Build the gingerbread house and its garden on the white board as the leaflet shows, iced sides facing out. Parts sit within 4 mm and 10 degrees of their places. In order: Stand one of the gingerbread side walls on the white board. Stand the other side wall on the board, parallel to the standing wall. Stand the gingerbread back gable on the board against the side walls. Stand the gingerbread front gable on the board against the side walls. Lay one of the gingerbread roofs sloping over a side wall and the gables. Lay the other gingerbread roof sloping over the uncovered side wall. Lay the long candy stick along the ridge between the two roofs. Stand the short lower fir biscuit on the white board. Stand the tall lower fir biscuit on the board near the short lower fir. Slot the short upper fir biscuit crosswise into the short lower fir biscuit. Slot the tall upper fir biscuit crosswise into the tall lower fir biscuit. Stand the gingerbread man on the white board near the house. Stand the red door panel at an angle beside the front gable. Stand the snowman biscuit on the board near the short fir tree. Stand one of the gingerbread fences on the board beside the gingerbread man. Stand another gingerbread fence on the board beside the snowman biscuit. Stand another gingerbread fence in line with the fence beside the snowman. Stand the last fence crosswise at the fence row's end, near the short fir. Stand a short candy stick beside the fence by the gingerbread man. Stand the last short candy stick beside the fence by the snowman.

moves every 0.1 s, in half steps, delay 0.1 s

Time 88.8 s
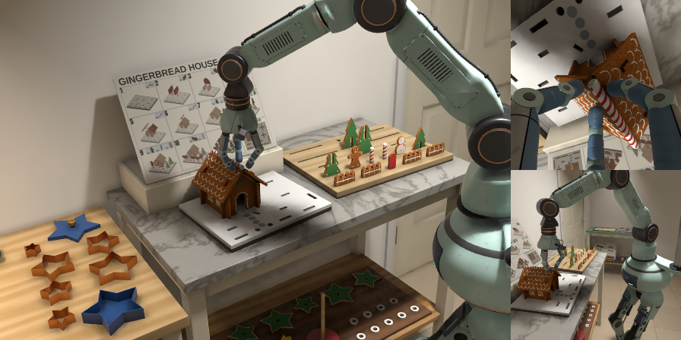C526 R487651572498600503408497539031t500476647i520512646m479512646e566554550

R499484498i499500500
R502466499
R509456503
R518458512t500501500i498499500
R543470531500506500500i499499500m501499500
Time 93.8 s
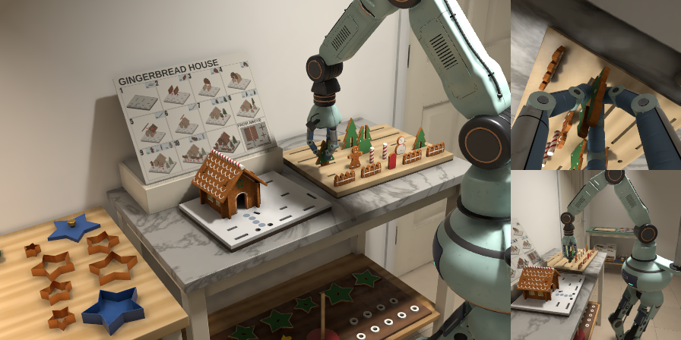C526 R542667614501600498449502586003t500487647i507505645m494505646e587546569

R396516426492488496500i493491495m508490493
R401524430492490496500
R419528442496492498500
R439526457497496499500
R466526475
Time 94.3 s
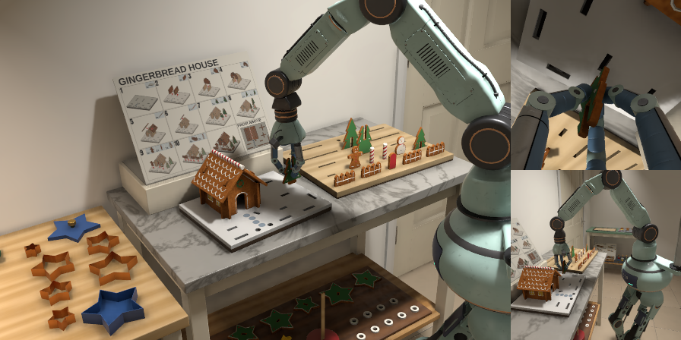C526 R518672595505600494442508581003t500487647i506505645m494505646e573553564

R486528490i494491495m507490494
R497518499
hold
hold
hold
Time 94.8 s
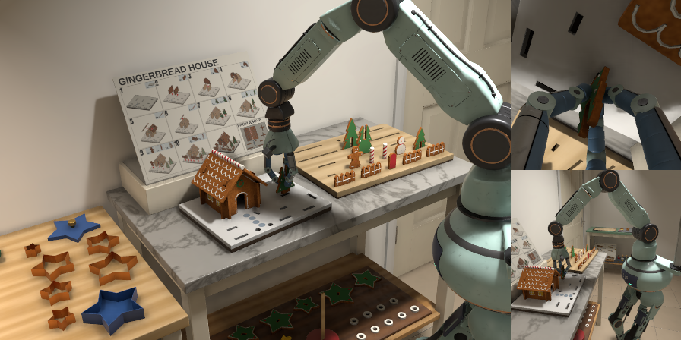C526 R515676593505600493442509581003t500487647i507505645m494504646e569557565

R500502500499498503500
R499504503498498504500
R499504503498498504500t500513493i495491495m506489494
R498508501
R500510500
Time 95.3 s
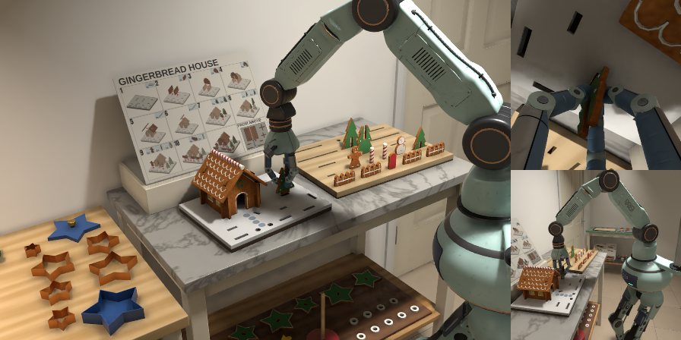C526 R514677594503600492441508580003t500487647i507504645m493504646e569557565

R500512500
R500512500
R500512500
R500508500i496491496m506490495
R500504500
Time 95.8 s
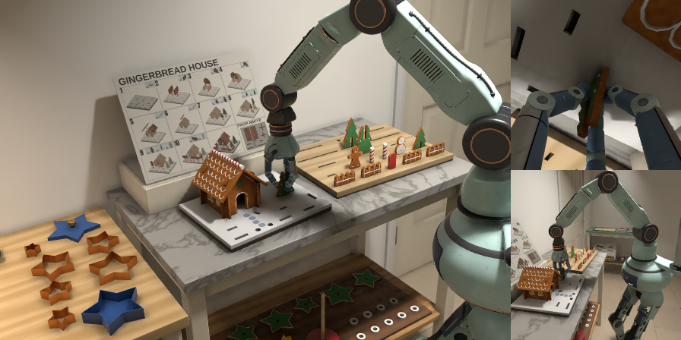C526 R514680594503600492441508580003t500487647i507504645m493504646e568558566

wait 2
Rt500507497i498495498m503495498
Rt500501500i499500500m500499500
Rt500498500i502501500m498501500
Rt500496500i504502500m496502500
Rt500494499i508504500m491504500
Rt500494499i509504501m490505500
Rt500498499i506503501m494503500
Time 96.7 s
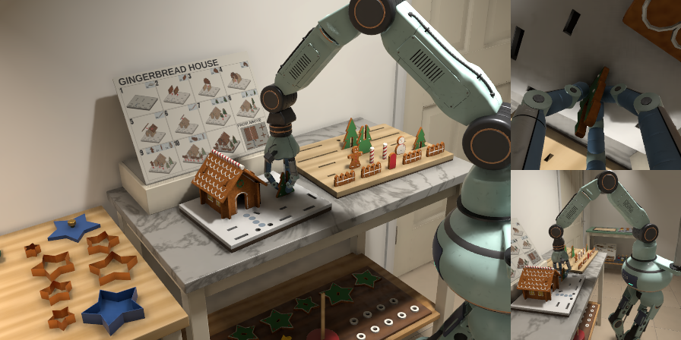C526 R514681594503600492441508580012t500482647i510506645m490506646e568558566

Rt500501500
R500490500
R499470503m500500501
R499448503
R499432506
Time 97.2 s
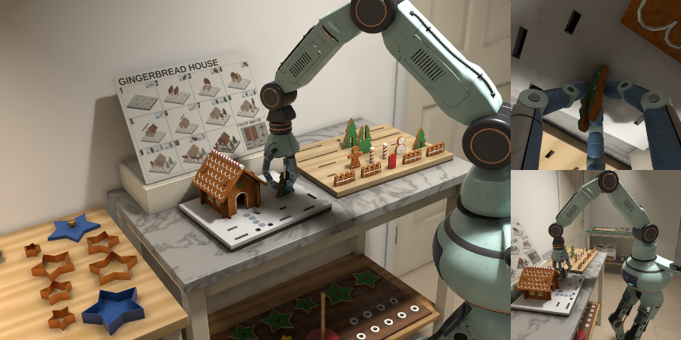C526 R514678594503600492441508580021t500481647i516509646m484509646e569557565

R506426513
R521428527
R544438547500502500500t500497500i503502501m497502500
R569450569502504499500
R588462583503506501500
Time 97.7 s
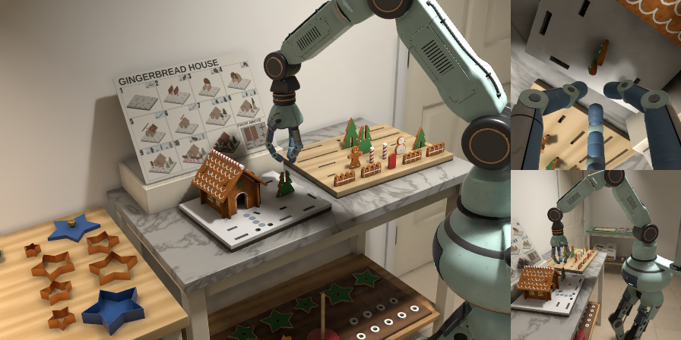C526 R519659600502600492441508580022t500480647i516510646m483509647e578549564

R596476587503506501500
R600486589504506499500i501500500
R600494589504506499500
R600498589506506501500
R603502590506506501500
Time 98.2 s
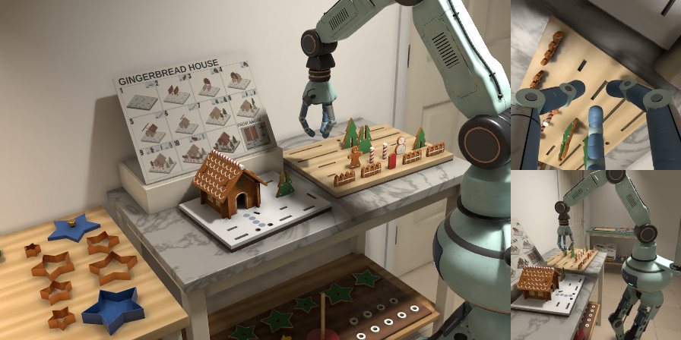C526 R544653624500600494446505584028t500478647i519511647m481511647e590544569

R601504588504506499500
R597504586506506498500
R590506579
R575508567503502498500
R553516549502502499500
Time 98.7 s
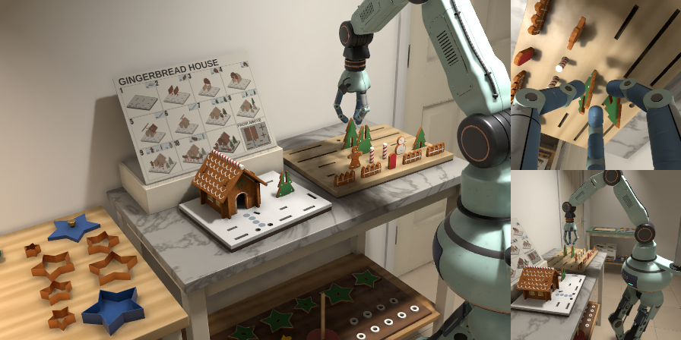C526 R570653648499600498450501586028t500478647i519511647m481511647e599546579

R528524527
R511522509
R501510502502500499500
hold
hold
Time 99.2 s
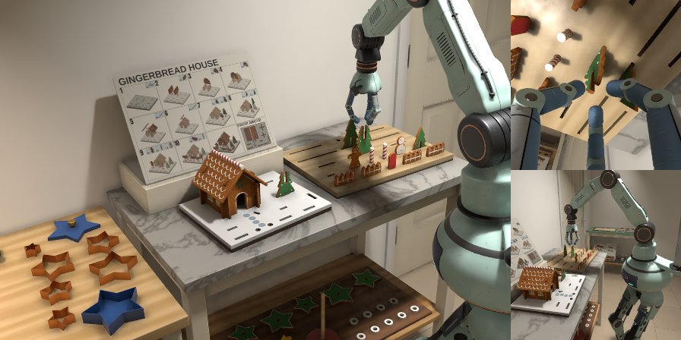C526 R578658655499600499450501587028t500478647i519511647m481511647e601549585

R500500500
R500514500
R500536500
R497550499
R498550501500502500500
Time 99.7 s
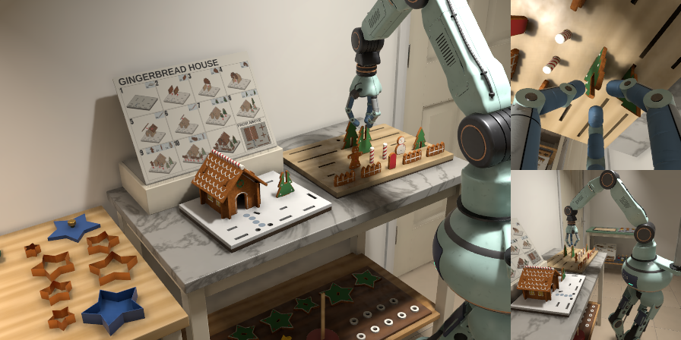C526 R578662655500600499451501587028t500478647i519511647m481511647e600550586

R500548500
R502544499500500500500
R502538499
R500532500
R500522500t500505500i495497500m505497500
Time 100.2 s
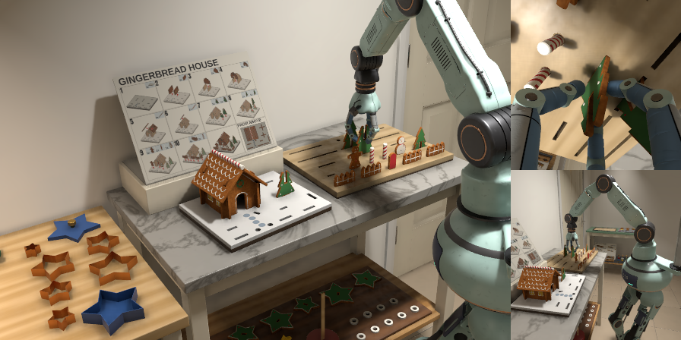C526 R578674655500600499451501587028t500478647i519511647m481511647e598555592

hold
Rt500505500i495497500m505497500
R500500500t500505500i495497500m506497500
Rt500505500i495497500m505497500
Rt500505500i495497500m505497500
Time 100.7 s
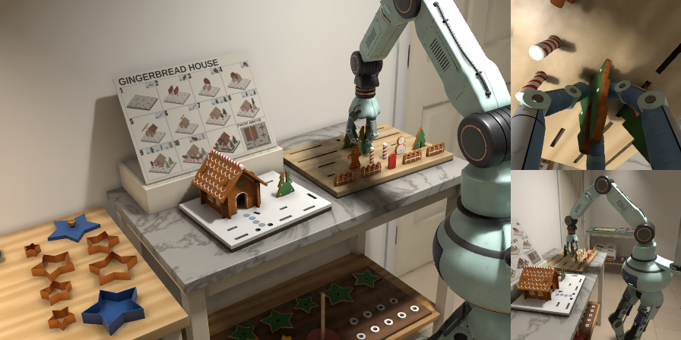C526 R578677655500600499451501587016t500484647i514508647m486508647e598557593

Rt500501500i494497499m506496499
Ri499499499m506496499
Rt500500499m506496499
Rt500504498i497497498m503498498
Rt500509496i491494495m507495495
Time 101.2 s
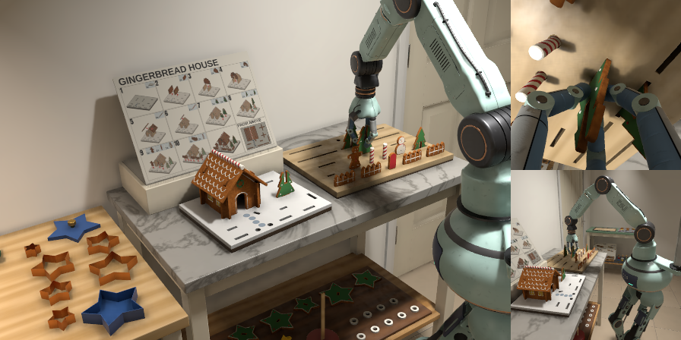C526 R578677655500600499451501587008t500485647i510506647m492505648e598557593

Rt500513494i486492492m511492491
R500492500t500513494i486492492m513491491
R500478500
R500464500
R499454498i489492493
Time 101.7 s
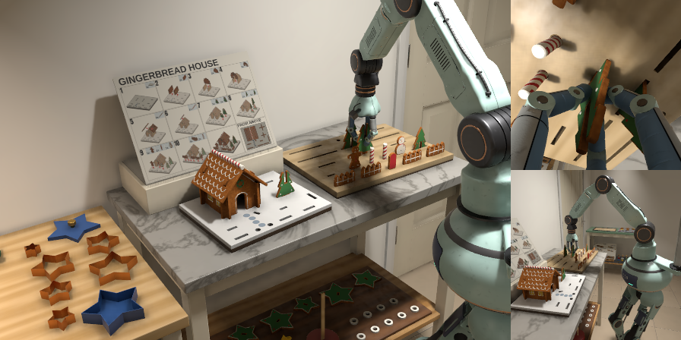C526 R578675655500600499451501587003t500487647i506505645m494505646e598556592

R484452491
R461454478
R432464461497498499500
R408476447497496499500
R392490441496494498500
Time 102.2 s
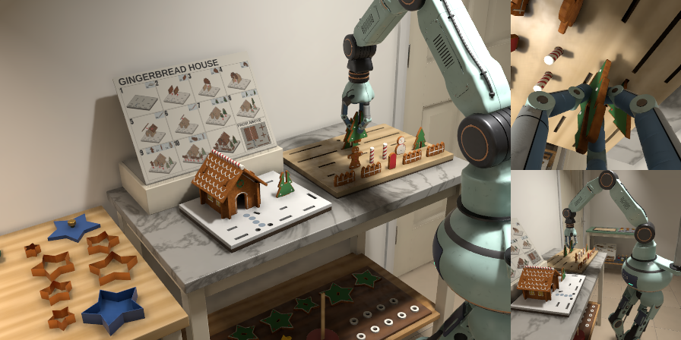C526 R570663650500600498450501587003t500487647i506505646m494505646e597550585

R385502438494494499500
R386510440494494499500
R386514440494494499500
R386516440497494499500
R386518440497494499500
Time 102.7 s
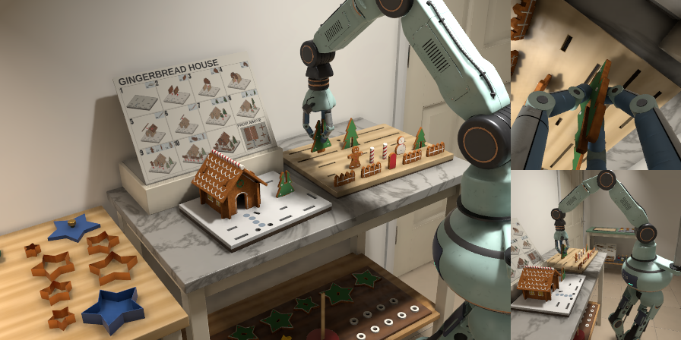C526 R540663633503600495446506584003t500487647i506505646m494505646e584553579

R385520441497494499500
R388518443497496499500
R402516448497496499500
R423516458
R453520474
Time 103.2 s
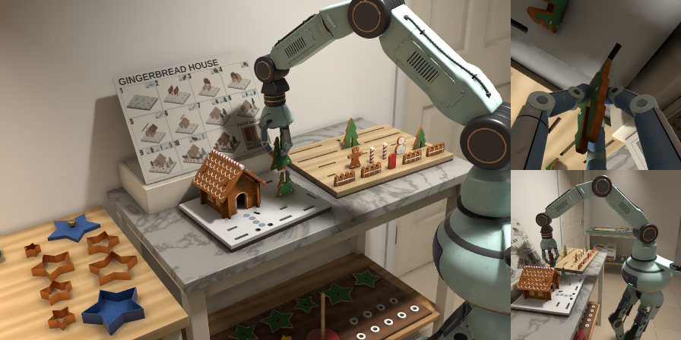C526 R510668617505600493442509581003t500487647i506505646m494505646e568563575

R478526489
R493522497
R497510499
hold
hold
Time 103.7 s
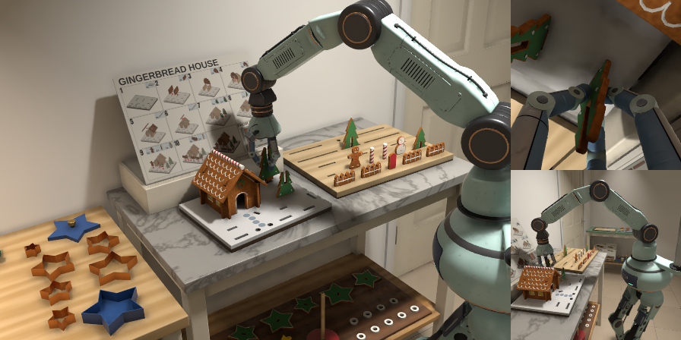C526 R503673613505600493442509581003t500487647i506505646m494505646e563568574

hold
R501500502501500502500
R499502503501500504500
R499504503501500504500
R501508502i489491492
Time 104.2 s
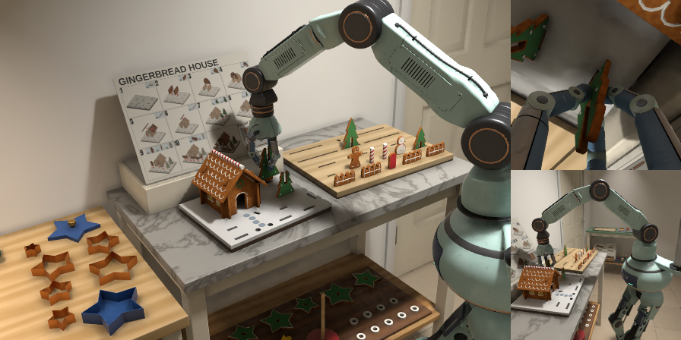C526 R503674613503600493442507581003t500487647i506505646m494505646e564568574

R500510500
R500512500
R500512500
R500512500
R500508500
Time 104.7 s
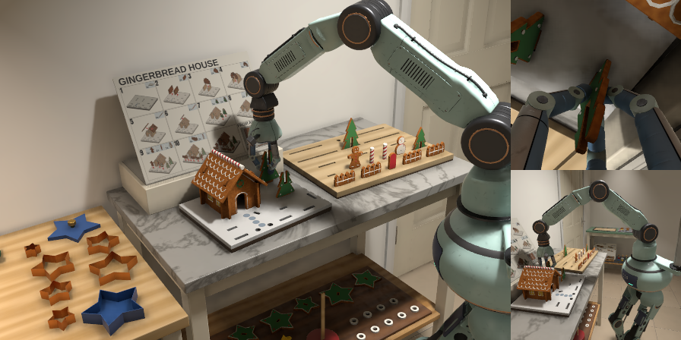C526 R503677613503600493441507581003t500487647i506505645m494505646e563568575

R500504500
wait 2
Rt500510495i490493494m510493493
Rt500504497i498498497m502497496
Rt500497500i507503501m493503500
Rt500494500i510505501m490505501
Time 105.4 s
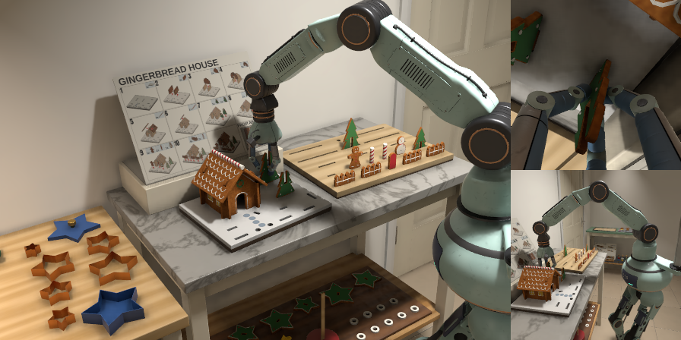C526 R503677613503600493441507581004t500486646i506505645m493505646e563569575

Ri511505502m489505502
Rt500496500i508503501m493503501
Rt500499500i503501500m497501500
hold
R500490500
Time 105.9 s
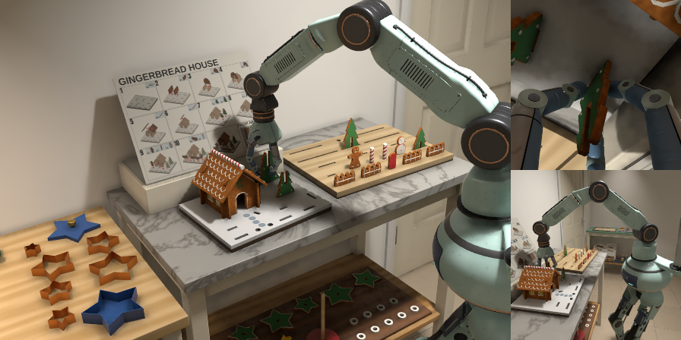C526 R503677613503600493441507581023t500480646i517510646m483510647e563569575

R498472501m501500500
R499448503
R499426506
R505418507
R514426510
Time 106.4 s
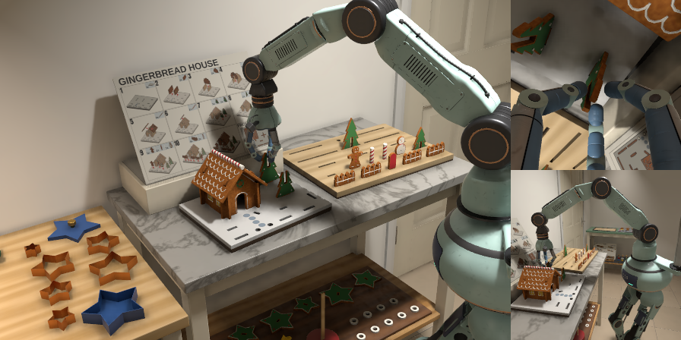C526 R503664614502600493441507581023t500481647i517510646m484510647e566565574

R540440519500498500500t500496500i503502500m496502500
R573452532500496500500
R601466542500492500500t500497500
R618480545501488502500
R625490545501486502500
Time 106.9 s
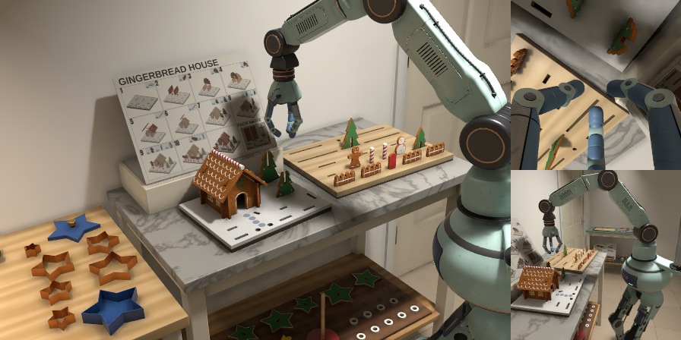C526 R521651622502600494438506578030t500477647i519511646m480512646e577554572

R628498546501486502500
R626504547502484499500
R628506548502484499500
R626508547503486501500
R627510544503486501500
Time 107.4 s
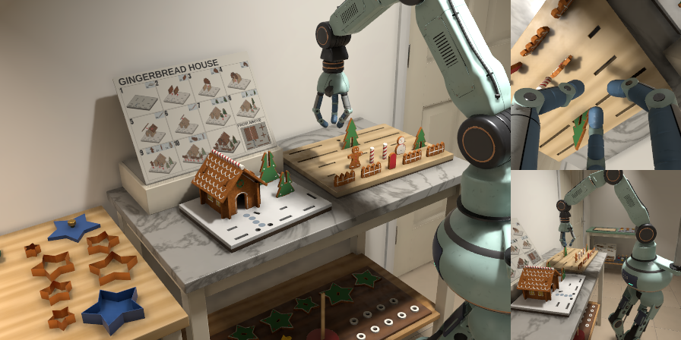C526 R555651636500600495427503569030t500477647i520512646m480512647e593545573

R627512544502484499500
R626512547503484498500
R626514547504486499500
R625514545504486499500
R625514545503486498500
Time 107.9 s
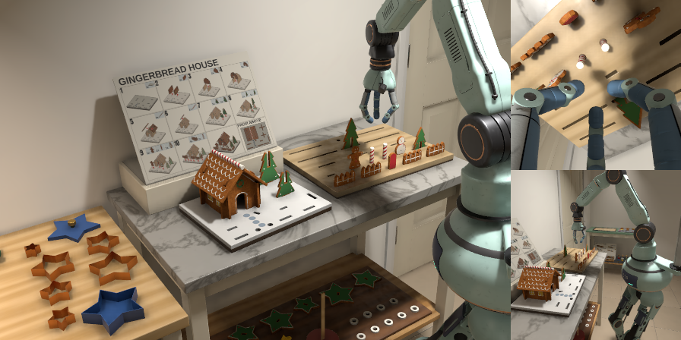C526 R590654648499600497418500558030t500477647i520512646m480512647e605543578

R623516545503488498500
R610518541503492498500
R596518534502494499500
R566520525
R536526514
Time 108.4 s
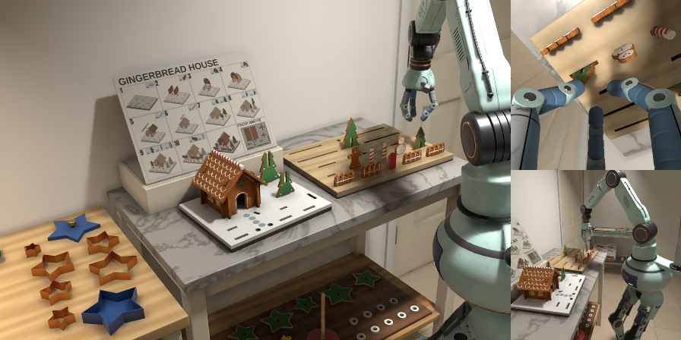C526 R619659659498600499414499550030t500477647i520512646m480512647e617546587

R515524507
hold
R500502500
hold
hold
R498518501
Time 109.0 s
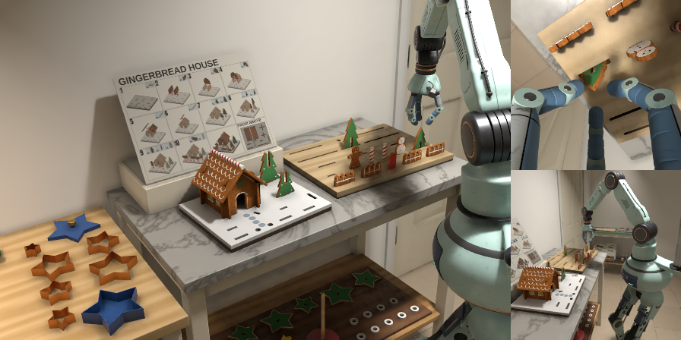C526 R623663661499600499414499550030t500477647i520512646m480512647e619549590

R498534501499502498500
R500536500
R500528500t500505500i496498500m504497500
R500516500
Rt500505500i496498500m504497500
